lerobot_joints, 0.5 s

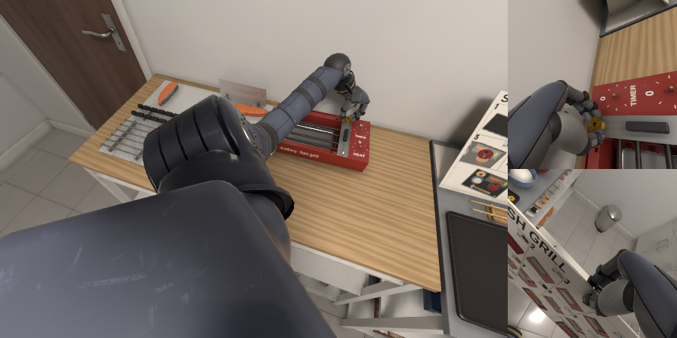R joints -4 124 7 125 93 -68 85, 416 -374 334, -16 14 -98, 73 -65 -21, 0, tips 14 39 125, 20 54 125, 4 50 127, -13 47 122, -27 50 109. L joints 24 35 17 72 42 -74 -31, 567 534 84, -1 1 -100, -100 9 1, 17, tips 15 -30 124, 24 -61 125, 6 -63 125, -10 -41 58, -22 -41 53. Torso joints 796. Base. Head 73 56. Camera 71 68 645, 17 53 -83, 95 -30 0
{"right_j1.pos": -4.2, "right_j2.pos": 124.1, "right_j3.pos": 6.8, "right_j4.pos": 125.3, "right_j5.pos": 93.3, "right_j6.pos": -68.2, "right_j7.pos": 84.8, "right_grip.pos": 0, "right_thumb_x.pos": 14.5, "right_thumb_y.pos": 38.9, "right_thumb_z.pos": 124.7, "right_index_x.pos": 20.3, "right_index_y.pos": 53.8, "right_index_z.pos": 125.2, "right_middle_x.pos": 3.5, "right_middle_y.pos": 50.0, "right_middle_z.pos": 126.6, "right_ring_x.pos": -13.1, "right_ring_y.pos": 46.8, "right_ring_z.pos": 121.9, "right_little_x.pos": -27.5, "right_little_y.pos": 49.6, "right_little_z.pos": 108.7, "left_j1.pos": 23.8, "left_j2.pos": 35.3, "left_j3.pos": 17.1, "left_j4.pos": 71.8, "left_j5.pos": 41.6, "left_j6.pos": -74.2, "left_j7.pos": -30.5, "left_grip.pos": 18, "left_thumb_x.pos": 15.4, "left_thumb_y.pos": -29.6, "left_thumb_z.pos": 124.2, "left_index_x.pos": 24.1, "left_index_y.pos": -60.9, "left_index_z.pos": 124.9, "left_middle_x.pos": 6.1, "left_middle_y.pos": -62.7, "left_middle_z.pos": 125.3, "left_ring_x.pos": -9.9, "left_ring_y.pos": -40.6, "left_ring_z.pos": 57.8, "left_little_x.pos": -21.6, "left_little_y.pos": -40.6, "left_little_z.pos": 52.6, "t1.pos": 795.9, "forward.pos": 0.0, "left.pos": 0.0, "turn_left.pos": 0.0, "pan.pos": 72.5, "tilt.pos": 56.0}

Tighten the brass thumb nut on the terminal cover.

{"right_j1.pos": -3.8, "right_j2.pos": 124.1, "right_j3.pos": 6.7, "right_j4.pos": 125.5, "right_j5.pos": 93.5, "right_j6.pos": -68.4, "right_j7.pos": 84.8, "right_grip.pos": 0, "right_thumb_x.pos": 12.6, "right_thumb_y.pos": 54.2, "right_thumb_z.pos": 119.2, "right_index_x.pos": 20.2, "right_index_y.pos": 45.9, "right_index_z.pos": 122.1, "right_middle_x.pos": 4.5, "right_middle_y.pos": 44.4, "right_middle_z.pos": 122.8, "right_ring_x.pos": -12.2, "right_ring_y.pos": 45.3, "right_ring_z.pos": 120.8, "right_little_x.pos": -27.5, "right_little_y.pos": 49.5, "right_little_z.pos": 108.6, "left_j1.pos": 39.6, "left_j2.pos": 41.2, "left_j3.pos": 7.7, "left_j4.pos": 45.7, "left_j5.pos": 60.4, "left_j6.pos": -85.9, "left_j7.pos": -75.1, "left_grip.pos": 3, "left_thumb_x.pos": 15.2, "left_thumb_y.pos": -31.7, "left_thumb_z.pos": 123.7, "left_index_x.pos": 24.1, "left_index_y.pos": -59.9, "left_index_z.pos": 124.3, "left_middle_x.pos": 6.2, "left_middle_y.pos": -61.1, "left_middle_z.pos": 124.7, "left_ring_x.pos": -9.9, "left_ring_y.pos": -41.2, "left_ring_z.pos": 56.7, "left_little_x.pos": -21.9, "left_little_y.pos": -41.5, "left_little_z.pos": 52.1, "t1.pos": 795.9, "forward.pos": -0.1, "left.pos": 0.1, "turn_left.pos": 0.0, "pan.pos": 72.5, "tilt.pos": 56.0}
